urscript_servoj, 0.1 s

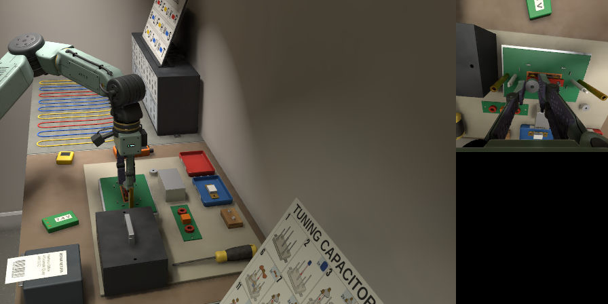R joints -66 109 80 124 -111 -88 -64, 609 5 108, 0 0 -100, -9 100 0, 23. Torso joints 619. Base. Camera 473 -1078 750, 31 84 -45, 95 -31 7
servoj([-1.1547, 1.8958, 1.4008, 2.1632, -1.9337, -1.5273, -1.1168])
rq_move(207)
set_torso([0.619])
set_base([0.000, 0.000, 0.0000])

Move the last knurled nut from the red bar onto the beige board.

servoj([-1.1924, 1.8973, 1.3211, 2.1395, -1.9790, -1.5968, -0.9862])
rq_move(228)
